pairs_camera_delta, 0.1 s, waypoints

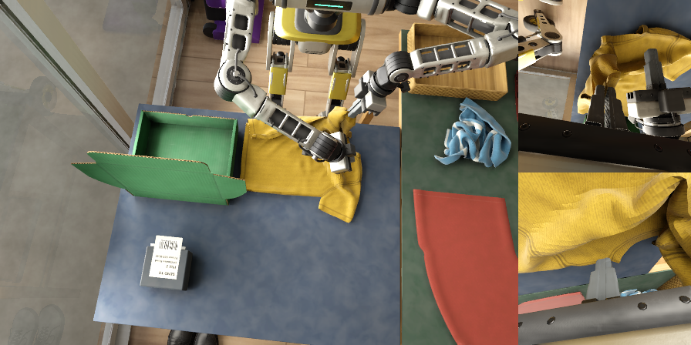R 280 -42 1239, 53 14 83, -11 -97 23, 0. L 272 -175 1168, -35 41 85, -3 90 -44, 4. Base. Camera 1220, 0 -29 -96

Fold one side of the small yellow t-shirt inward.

R: position x=+10 y=-8 z=+19 rotation rx=+1.3 ry=+1.5 rz=+2.2 | L: position x=+0 y=-1 z=+0 rotation rx=-0.3 ry=+0.2 rz=-0.2 grip=-2 | base forward=+0 left=+0 turn_left=+0.0
